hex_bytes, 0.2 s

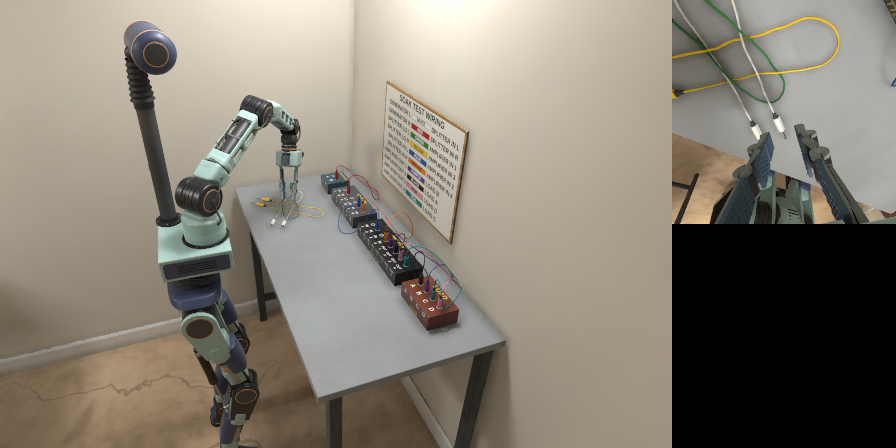R -201 978 1768, -4 93 -36, 96 -7 -27, 33. Base. Camera 1098, 0 54 84, 100 0 0

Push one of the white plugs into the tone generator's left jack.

8207929298246EE70FC26800800800
